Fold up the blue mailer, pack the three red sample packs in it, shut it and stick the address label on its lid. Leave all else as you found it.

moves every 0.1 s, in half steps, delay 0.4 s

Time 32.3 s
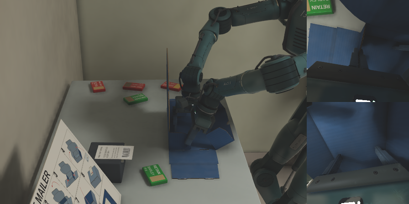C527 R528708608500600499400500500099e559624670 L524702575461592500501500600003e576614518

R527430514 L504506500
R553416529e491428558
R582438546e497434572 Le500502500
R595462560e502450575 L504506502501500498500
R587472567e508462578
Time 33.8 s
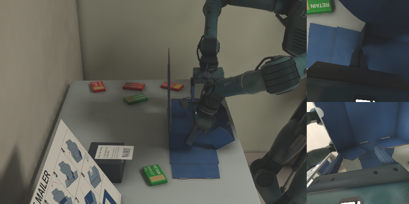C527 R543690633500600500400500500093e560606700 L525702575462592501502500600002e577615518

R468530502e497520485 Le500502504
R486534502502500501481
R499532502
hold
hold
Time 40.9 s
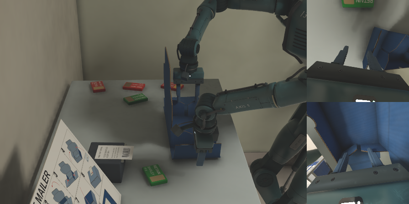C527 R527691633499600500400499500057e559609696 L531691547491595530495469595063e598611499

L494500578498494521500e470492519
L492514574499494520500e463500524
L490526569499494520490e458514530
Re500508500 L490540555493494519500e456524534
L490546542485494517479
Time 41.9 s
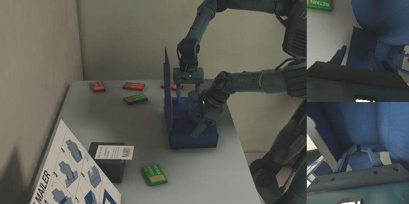C527 R527691633499600500400499500057e559609696 L528691579452586518494476597059e584614510

R494506499 L494506499501500498500
R493506501501500498500 L494506499502500496500
hold
L502508501489500499504
hold
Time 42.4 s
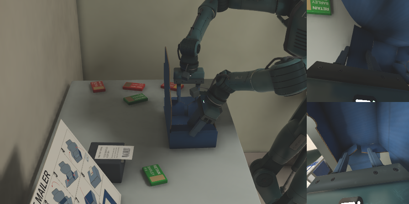C527 R527691633500600500400500500058e559610696 L527692581449585510495485599049e581615513

hold
hold
hold
R500498478499498502500 L501508494497500496497
R500498460499494502500
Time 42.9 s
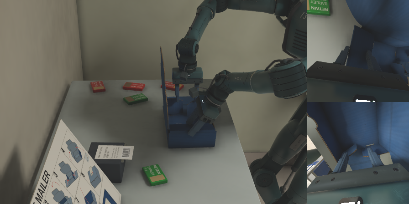C527 R526691634500600500400500500058e559609696 L526692581448585510495486599051e580615514

R499530457
R500570469500496500500
R504592484e497548470
R502616487496500503500
R491504500500500500500 L493506501501500498500
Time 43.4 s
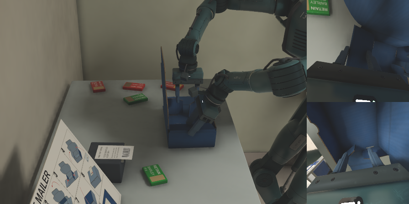C527 R526691629499600500400499498058e558611691 L526692581449585509495486599051e580615514

hold
hold
R500506500
hold
hold
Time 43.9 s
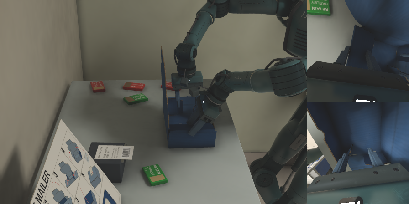C527 R526692626506600503400506494058e558613687 L526692581448585510495486599049e580615514

R498500499499502502503
hold
hold
hold
R500518496497502505497
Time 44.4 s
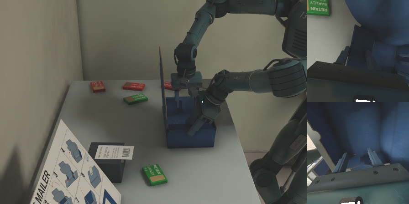C527 R526693626503600501400503495058e558612688 L525692581448585510495486599049e580615514

R500530491497504510500
R499526493
hold
hold
hold
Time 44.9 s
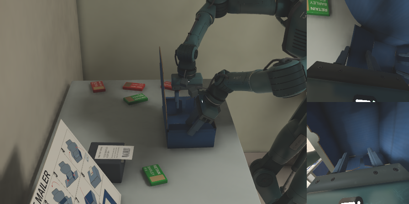C527 R526696626499600500400499498058e558614688 L525692581448585510495486599049e580615514

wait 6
R500526500
R500550500499498497500
R502554501
R500540500
R500528500500500500500
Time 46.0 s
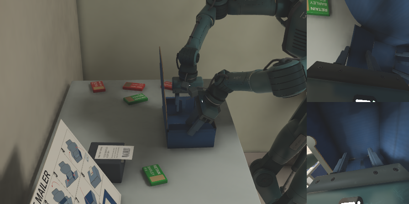C527 R525698625498600500400498498058e558615688 L525692581448585510495486599049e580615514

R500524500
R498520499e500506491
R500524500 L499504497499500497506
L495504502501504494500
R500524500 L491502509504506488507
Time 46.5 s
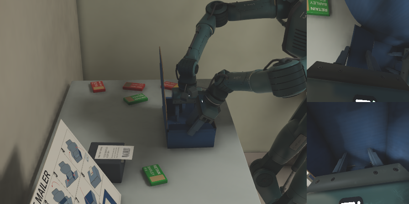C527 R526708625500600499400499497058e558622686 L525692581448585510495486599049e580615514

L488502514506504492500
L492502516506502496500
L495510513
L495520509498500499500
L496526504496500500500
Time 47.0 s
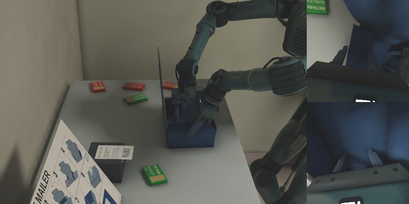C527 R526708625500600499400500497058e558621685 L525691583453587513497484599061e580614515

L496528498494500499497
L497524492
hold
hold
hold
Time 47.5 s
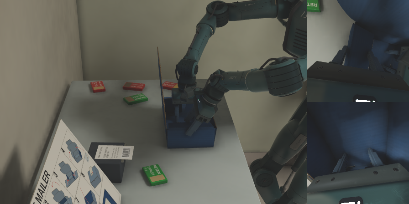C527 R526708625500600499400500497058e558622685 L524694586452587514498483599062e578616517

hold
R500484500502500501517 L500512491
R500442500 L501508494
R496404500500500500500 L501506494
R497398505e503436521
R497420519 L500506496
R495446536
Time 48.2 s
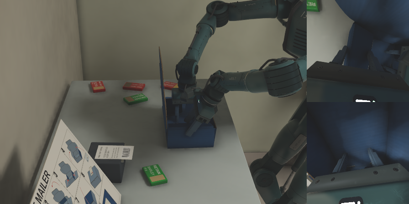C527 R526706625500600500400500497065e558619687 L524694586452587514498483599060e578616517

R493476553
R490498560
R494518546
R499528524
R500530509
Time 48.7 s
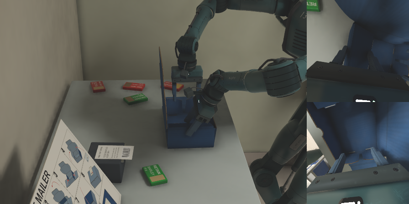C527 R525685630500600499400500497075e559608696 L525694586453587513498484599060e578616517

R498528504
R500528500
R504530500
R506530501500500500483
R506530501501500498500
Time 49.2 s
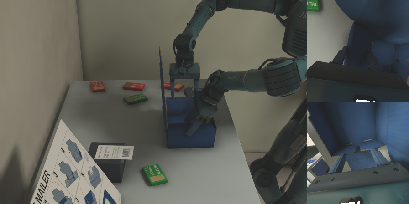C527 R524690639500600499400500497075e560610700 L525694586453587513497484599060e578616517

hold
hold
hold
hold
L498498499503500499500
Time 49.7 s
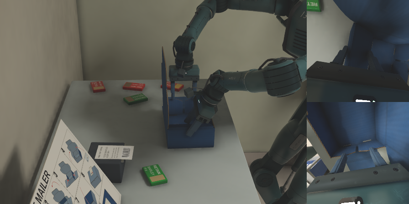C527 R523691639499600499400499497062e560611700 L525694586453587512497485599058e577616517

R505524503501500498507 L496488498510500498500e513492484
L496482498515500501500e518490478
L497484496517500502500
L499490497513500500500
hold
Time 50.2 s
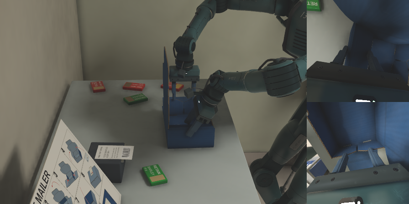C527 R523691638499600499400499497061e560611700 L525694586453587513497484599058e578616516

L497500501
hold
hold
hold
hold
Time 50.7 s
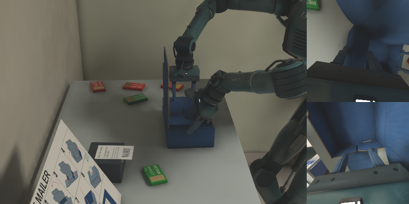C527 R523691638499600499400499497060e560611700 L525690585453585522497473596058e582615512

L498502504
hold
L497502501
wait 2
L496514503496500500497
L494526504489500499496
L495530506485500499500
R505524503502500496500 L497530505483500498495
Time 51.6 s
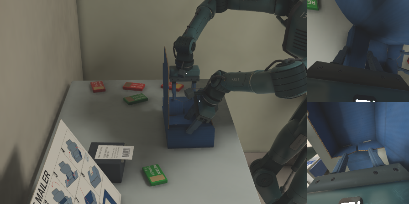C527 R523691638499600499400499497060e560611700 L525691586453585522497473596058e581615513

L498528504485500499500
L500528504487502498500
L501520503492502498500
L501512503
hold
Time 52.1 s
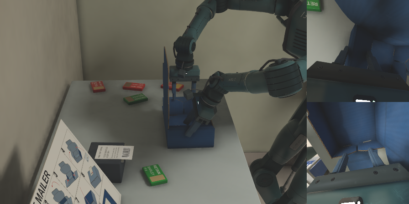C527 R523691638499600499400499497060e560611700 L524695585453587511496486599052e577616518

hold
L500516500496500498492
L499524497492500498490
L500528496489500499487
L499526497490500497490e490504515
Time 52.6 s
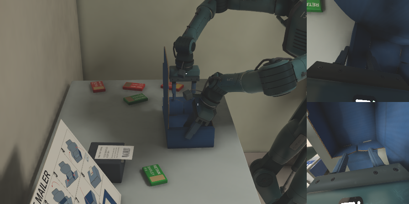C527 R523691638499600499400499497060e560611700 L524697585453588507497491600051e575617520

L501520498492502498490e491500513
L500514496496502498490
L502510496499502497490
L500506496501502498490
L501502498496502498490
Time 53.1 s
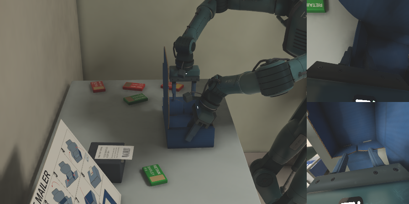C527 R523691638499600499400499497060e560611700 L524701583453588498496500600032e573618523

L501500498494500499491
L500500504492500498493
L499502506492502498494
L500504509492502498495
L500506509494500499495
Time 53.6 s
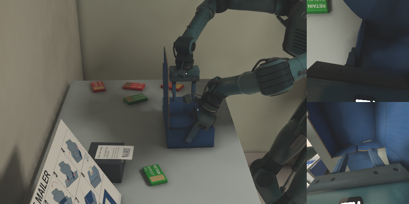C527 R523691638499600499400499497060e560611700 L524702580453588496496503600012e574617522

L500506509496500498495
hold
hold
hold
hold
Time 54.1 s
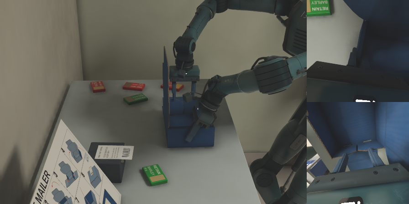C527 R523691639499600499400499497060e560611700 L524701580453588493496506600010e573617523

L496510503494500504505
L496514500493502510500
L493516501495502515505
L493520501496500516505
L493528501495500513505
L495534502495500509500
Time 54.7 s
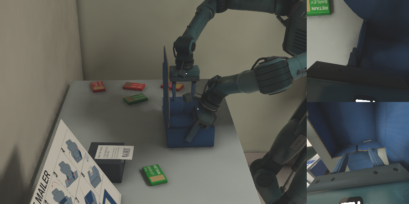C527 R524691638499600499400499497060e560611700 L524702580452588493497506600011e573618523

L497534501496500504505e492516516
L499538502
L500540500496500500500
L500542500
L500542500
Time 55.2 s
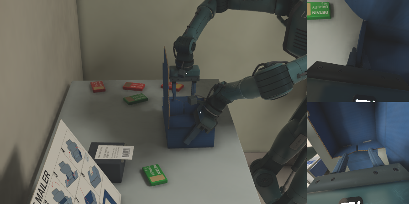C527 R524691638499600499400499497060e560611700 L523703580442581493497506600011e574621523

hold
hold
L497540501495500502490
hold
hold
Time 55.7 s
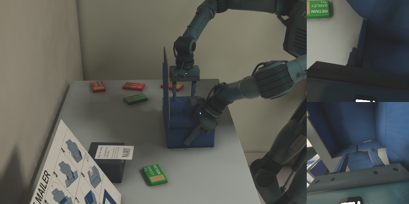C527 R524691638499600499400499497059e560611700 L523704580443582493497506600011e573621523

hold
L497538501494502504500
L497538501494502504510
L497538501494502504507
hold
hold
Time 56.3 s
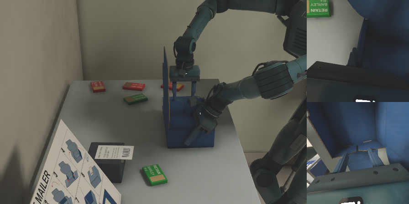C527 R524691638499600499400499497059e560611700 L523704580443582494496505600010e574621523

L496536498493498505506
L496536496486498506500
L497536492479498505500
L496536489477498506500
L496538489477496506500
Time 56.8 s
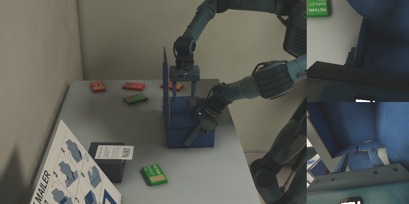C527 R524691638499600499400499497059e560611700 L523705580444583494498506600022e573621523

L497538492483496507500
L497536496492496507504
L496522500501496507500
L496502504511496505500
L500474504515494497500e510480480
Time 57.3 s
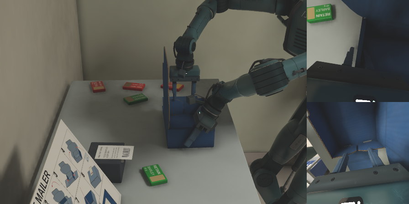C527 R524691638499600499400499497059e560611700 L523705578444582484499518598024e571620527

L503446504516494486500e512456477
Re498510499 L505424503516496477500e515442474
L508422502514498469500
L507434504509498464500
L504450504504500466500
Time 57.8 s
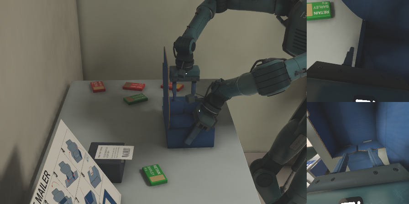C527 R524691639499600499400499497059e560611700 L524699579450586492497507600028e573616523

L502472505503500477500
hold
hold
hold
hold
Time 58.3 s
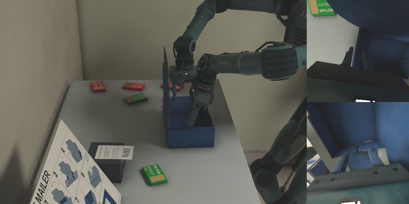C527 R524691638499600499400499497058e560611700 L526683580475597499497501600028e575606521

hold
L499506502505500516530
L500512504513498531500
L495522511519496537500
L487530516520496535516
Re499508497 L486548515509498531500e501542498
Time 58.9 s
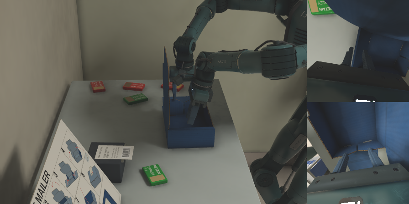C527 R524691638499600499400499497058e560611700 L526683580472596500497499600030e576606520

R503524504501500498510 L488560510497498528489
R503524504501500498505 L490560506489498517500
L493550501487498509488
L496540496485500503500
L499530493487500500490
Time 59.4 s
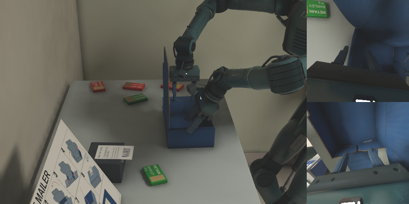C527 R524691638499600499400499497059e560611700 L524693583444583508496488599047e578616516

L498520490489500499490
L498512490495502497490
L498508490496502498490
L497504492498500499490
L498500495496500498492
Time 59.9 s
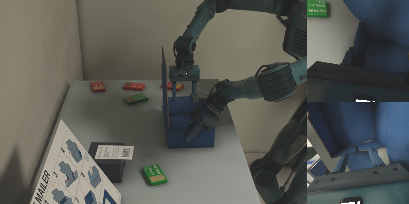C527 R524691638499600499400499497061e560611700 L523701582441580498496499600026e575621521

L497500496494500499494
L498500499490500497495
L498502499489500499495e487490516
hold
L498504499492500498500
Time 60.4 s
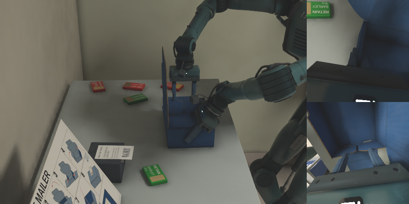C527 R524691639499600499400499497061e560611700 L523701580441581496496502600009e575621521

hold
hold
L498510499494500499505
L498514499
L498516499494498499505
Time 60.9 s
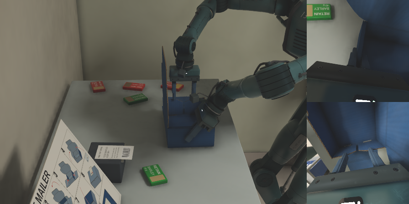C527 R524691639499600499400499497061e560611700 L523701580441580494497505600009e574620522

L498518499495498497505
L498526499
L498534499495500497505
L500538500495500497505
L500538500
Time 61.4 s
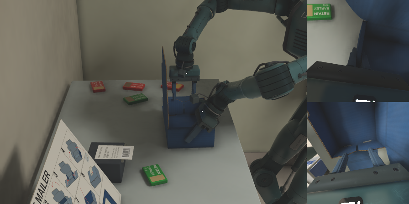C527 R524691638499600499400499497061e560611700 L523702580441580493496506600011e574621522

L500542500496500498505
L500546500
hold
hold
hold
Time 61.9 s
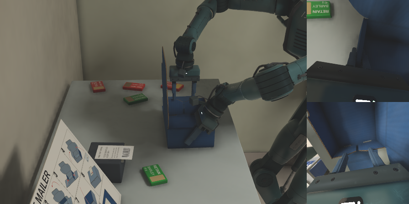C527 R524691638498600499400498497061e560611700 L524704580442581493496505600012e574622523

hold
hold
hold
hold
L496540500496500504490
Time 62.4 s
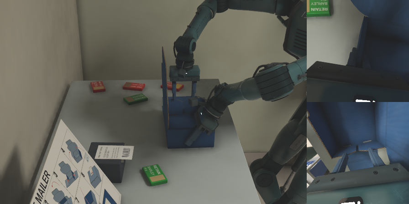C527 R524691638498600499400498497061e560611700 L524705580443582493496506600011e574622523

hold
hold
hold
hold
L496540500493502505510
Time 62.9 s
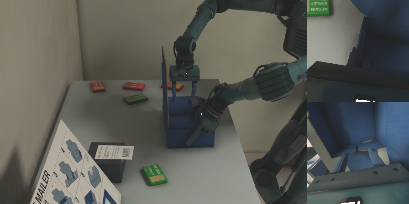C527 R524691638498600499400498497061e560611700 L524705580443582494496505600011e574622523

L496540500493502505507
hold
L496538500
L496538498495498506506
L496538496487498507500
L496538491480498508500
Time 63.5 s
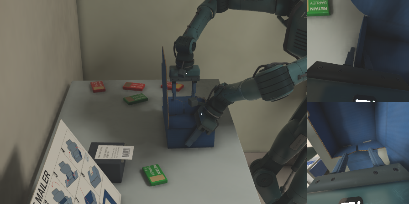C527 R524691638498600499400498497061e560611700 L524705580444582494497506600017e574622523

L496538491477498506500
L496540491477498506500e481520537
hold
R496504500500500500500 L495504502505500498500
L495504502507498499500
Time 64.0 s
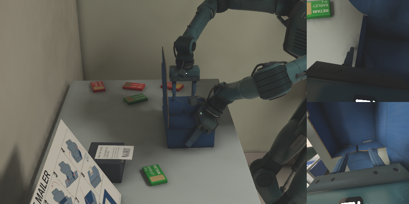C527 R524691638498600499400498497061e560611700 L524705579444582487498514599023e572622525

R496506500
hold
R500506500501500498500
L501504498500498504505
R500506500 L504494497503496508500
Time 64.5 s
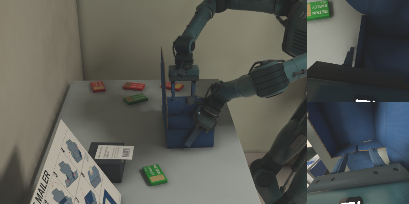C527 R523691638498600498400498497063e560611700 L523705579447584488499514599023e572621525

L505478498506494505500
L504454500513494493500
L505438503517496480500
L510432503517498471500
L510436503514498467500
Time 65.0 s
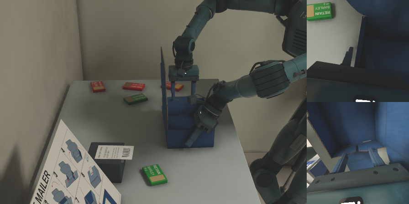C527 R523691638499600499400499497063e560611700 L524703579444582488496513599028e573620524

L506446505508500466500
L504460506504500471500e495466511
L502480505500500482500e495478509
hold
hold
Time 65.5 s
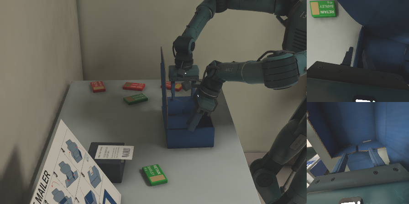C527 R523691638499600499400499497063e560611700 L526686579466594497495501600028e576610519

hold
L495518522492500489500
R500502500500500500460 L492534543483502480500
R499478506500506500460 L494546538486502484500
R499454515500518500460 L499546515
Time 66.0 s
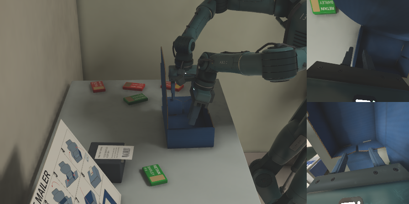C527 R523691638499600499400499497063e560612700 L527683580473596497495501600028e576607520

R500460531500550500460 L501530498
R498490548502584501460e512484533
R493514562502602501464e513494536
R493514563502606501500e515494537
R494514564502606501500e517496538
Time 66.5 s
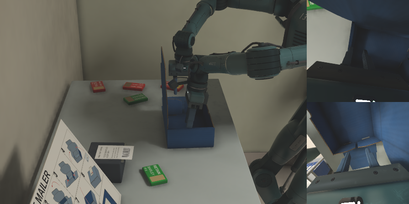C527 R523684642498600499401498514036e561608704 L525691586482598489497510599028e568611532

R494514564504606502500
R495518563504604502500 L501518498
R497526563504594502500
R497550572502560501500e515520532
R496572579e517530533
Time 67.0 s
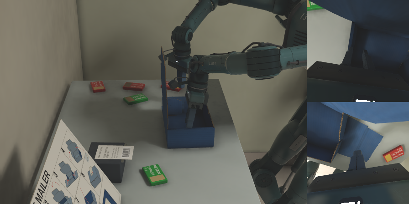C527 R522688660499600502462498592000e565607714 L525691586482598488497511599029e568611532

R496580574e515536528
R497574559e512536517
R497562532e503528504
R498548508
R499526497
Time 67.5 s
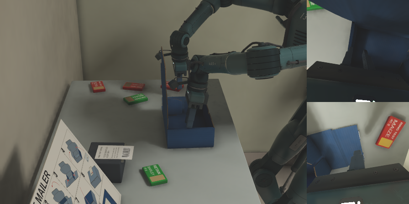C527 R521701677500600503497497600000e570613722 L525691586482598488497511599029e568611532

R499518497
hold
hold
R495512493 L501522498
R492508489 L501524498
